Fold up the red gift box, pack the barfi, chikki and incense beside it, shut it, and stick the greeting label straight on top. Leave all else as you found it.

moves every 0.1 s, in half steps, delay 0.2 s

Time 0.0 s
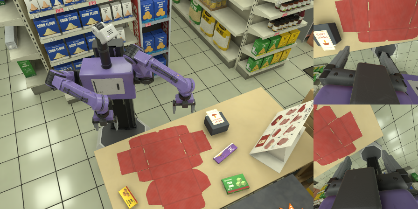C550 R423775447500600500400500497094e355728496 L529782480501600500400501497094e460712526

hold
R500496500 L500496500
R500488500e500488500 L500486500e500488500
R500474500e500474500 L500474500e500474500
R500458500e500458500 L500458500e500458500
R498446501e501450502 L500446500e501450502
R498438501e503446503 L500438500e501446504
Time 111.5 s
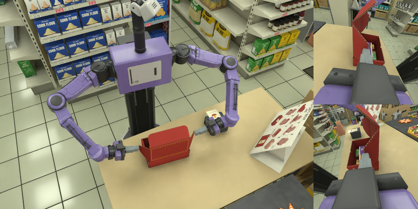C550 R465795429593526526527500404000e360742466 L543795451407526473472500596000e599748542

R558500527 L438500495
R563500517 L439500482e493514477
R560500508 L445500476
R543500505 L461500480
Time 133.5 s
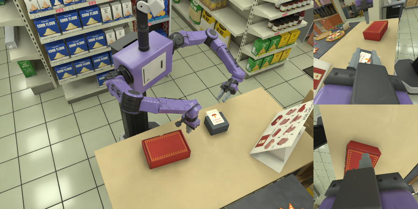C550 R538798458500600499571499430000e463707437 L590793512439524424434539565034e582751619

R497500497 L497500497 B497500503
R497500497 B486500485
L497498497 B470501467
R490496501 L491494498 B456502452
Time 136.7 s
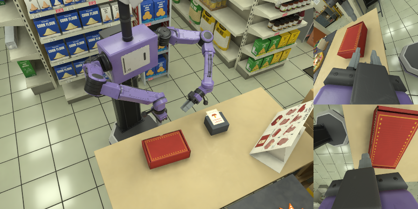C550 R493798469500600499555499417000e418707464 L529804499429543444478562576034e573748608

L446530507469522440500e506432457
Re500500500 L465526516467522436500e501422460
L482520526466520437500e497414468
L502516531469516440500
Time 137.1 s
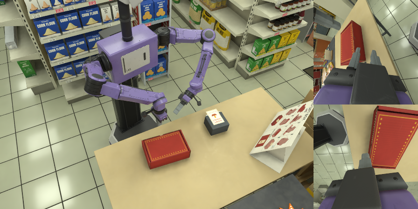C550 R493798469500600500555499417000e418707464 L518810498440557444512576564034e574739600

L526512534476504451500
L557514532488484466500
L590512531501458481500e474408480
L619510531507438496500e469408480
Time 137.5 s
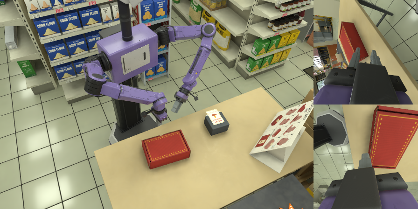C550 R493798469500600500555499417000e418707464 L519812504456564437542577549034e573724595

L642500531507428502500e464408481
L650486532502426506500e463416486
L653474536497426505500e460420491
L650466539491428507500e460430492
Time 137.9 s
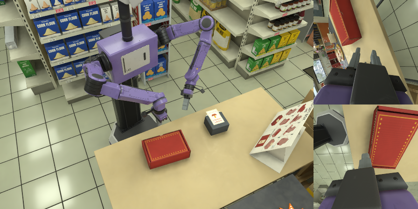C550 R493798469500600500555499417000e418707464 L539813509482567428526574562034e569709593

L640460539490434507500e463440494
L625456537487442506500e465448495
L605458533487450506500e472458497
L580464527488460503500e478470496
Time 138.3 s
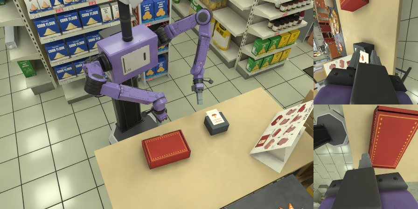C550 R493798469500600500555499417000e418707464 L566806517512562422495578562034e561695593

L555474520490472503500e484480496
L532486510494484502500e491490496
L514496504e495496497
hold
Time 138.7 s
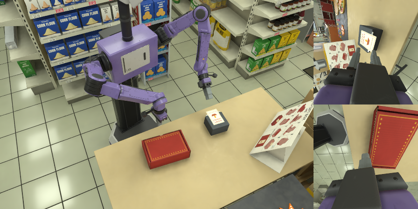C550 R493798469500600500555499417000e418707464 L577801520525558422483582555034e559691593

hold
L500500500
hold
L502520493
L505558482
L508588471
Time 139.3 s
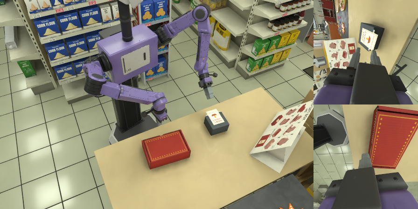C550 R493798469500600499555499417000e418707464 L578801521526557422482582554034e558691593

L512596461
L513578459
L513550459e517552464
L511524464
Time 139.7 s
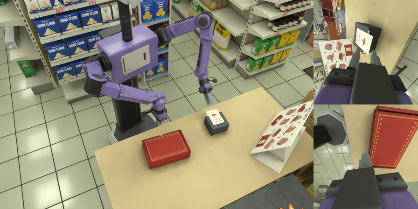C550 R493798469500600499555499417000e418707464 L579812516526557422482582554034e564701585

L508508471
L507502479
L503502489
hold
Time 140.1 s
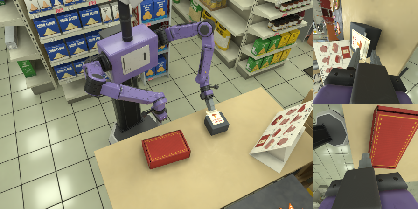C550 R493798469500600499555499417000e418707464 L581819509526557422482582554034e566708579

hold
hold
L500498500500500500466
hold
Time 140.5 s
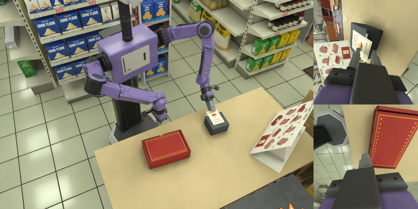C550 R493798469500600499555499417000e418707464 L582819508526557422482582554034e565708578

hold
hold
hold
hold
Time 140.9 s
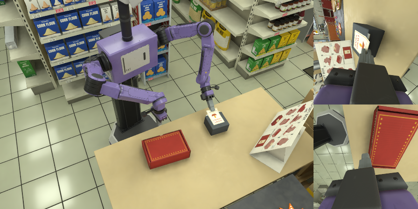C550 R493798470500600499555499417000e418707464 L582817508527556422482583553004e565708579

hold
hold
R490500463500508500500 L500500500
R479500427500518500500 L501484498
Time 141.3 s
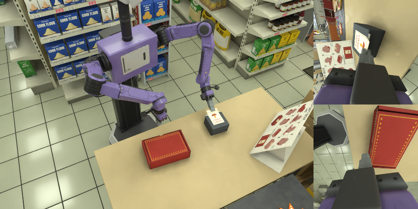C550 R493798470500600499555499417000e418707464 L582817508527555421483583552003e566708579

R469500399500524500500 L502468493
R463502392500526500500e465518485 L502454491
R464500396500524500500e469520486 L506434484
R464500396500526500500e476522488 L507428481
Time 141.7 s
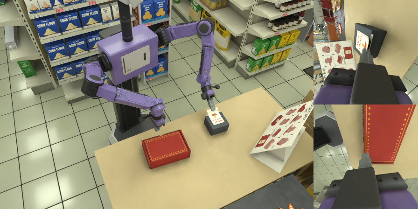C550 R490798457500600500547500412000e414708463 L582814507526557422482582554000e564705579

R464500394501526502500e481520491 L508426477
R465500398500524500500 L501430475
R475500428500516500500 L465448458500502500500
L424472443e449468437
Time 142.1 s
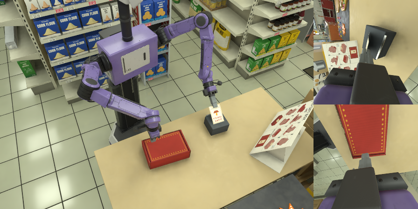C550 R484798439500600500533500405000e409711461 L583802504526557422482582554000e560696582

R495500489 L391490431e436476406
L379500426500502500500e427484398
L379502424e420488400
L379502424500502500500e414492408
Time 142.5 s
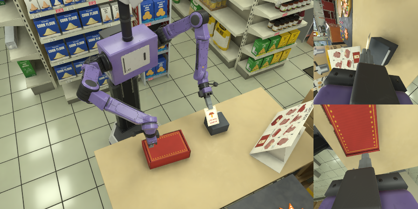C550 R481798433500600500528500404000e408713460 L571797494526557422482582555000e552690575

L379500426500502500500e410496417
L379500426e407500427
L379498426500504500500
L381498425
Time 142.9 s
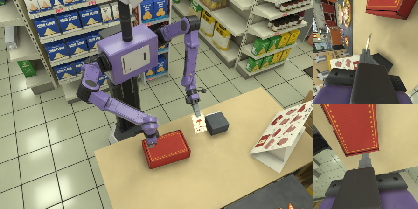C550 R481798432500600500528500404000e408713460 L550797481525558422483582555000e538688558

L379498424e416512451
L379500424500502500500e443520460
L379500426e469530465
L381500425500502500500e484538467
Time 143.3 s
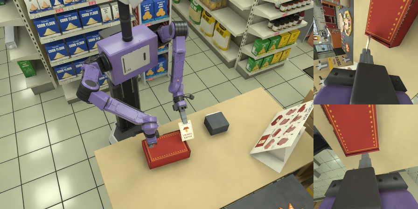C550 R481798432500600500528500404000e408713460 L529797468524557422484582555000e521689547

L381498425498504501500e492546465
L387498430e486546465
R500500500 L420498452e485532475
L458500477e488516487
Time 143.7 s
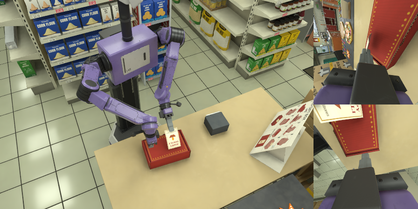C550 R481798432500600500528500404000e408713460 L509797455523557421484582555000e517695541

L488500493500500500500e497506497
hold
hold
hold
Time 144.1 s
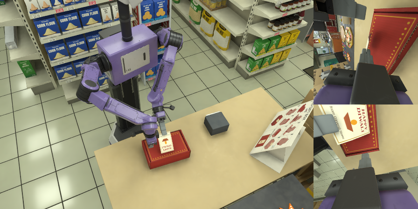C550 R481798432500600500528500404000e408713460 L501797450522557421485582555000e514699538

hold
hold
hold
R501500502 L504500501
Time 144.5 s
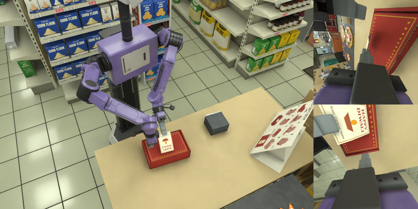C550 R481798432500600500528500404000e408713460 L501797450522557421485582555000e514699538

hold
hold
hold
R538510502 L498518501500498500500e508518492
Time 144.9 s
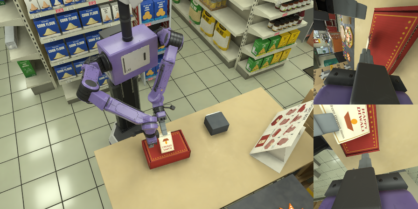C550 R481798433500600500528500404000e408713460 L501797450522557421485582555000e515699538

R576520505 L499538504500496500500e516536483
R608528509500498500500 L497554513e517544481
R614536507500496500500 L498558521e520546482
R598554508 L494554524500498500500e521544486
R574570506 L492548523e517542487
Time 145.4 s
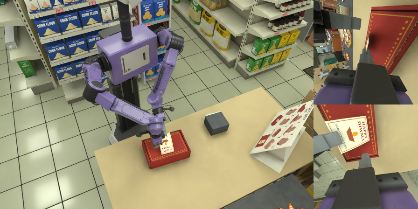C550 R491801433500600500528500404000e418716461 L501802450524557422484582555000e517704536

R543558505 L492540517e507534488
R521536502 L494534510
R506528500 L498528507
R501536502 L499522504
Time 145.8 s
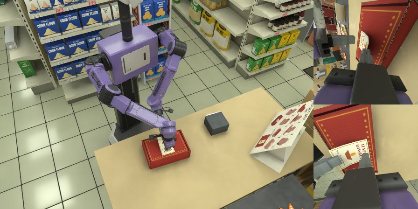C550 R505811434499600501529501404000e433726464 L500811454524557422483582555000e519711534

R500538500 L499514504
R500532500
hold
L500500500500500500514
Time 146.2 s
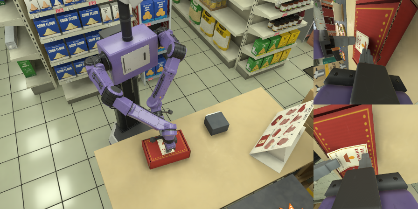C550 R506817434500600500529500404000e435730465 L500815455525557422483582555000e519714532

hold
hold
hold
hold
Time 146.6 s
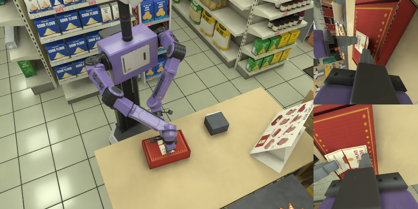C550 R506818434500600500530500404000e435731465 L500815455525557422483582555000e519714532

hold
L499498502
L496494514e514498504
R499502502 L493488525e523496508
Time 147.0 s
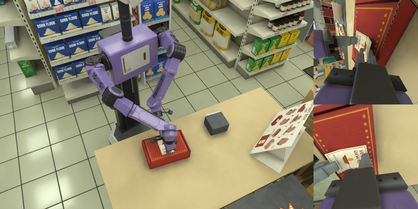C550 R506818434500600500530500404000e435730465 L500815455525557422483582555014e519714532

R496492514 L489478536e522484512
R491484527 L493468541501500502497
R488486539 L525462539504500501497
R487498541 L567462531509500502496
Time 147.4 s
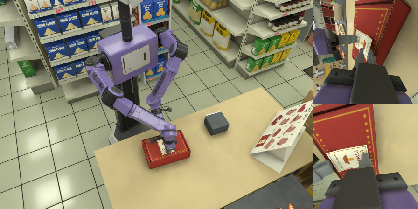C550 R506817436500600500530500404000e434729465 L498812461524558422483582555013e522711534

R492512529 L598466516511500503500e572458550
R498520515 L611476502514500506500e569462551
R501516504 L609488480514500506500e539470537
R499508502 L605498460516500504492e511482518
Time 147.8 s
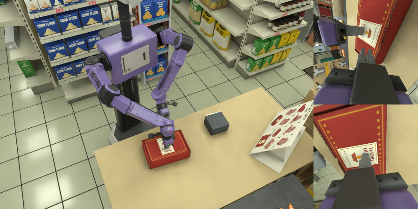C550 R504818441500600500529500404000e432726464 L509807465524561425482579559008e529705540

R494494514 L596508442516500504500e486496496
R489482528 L585514434514500504500e474508482
R488484537 L557510451
R488496539 L526504476
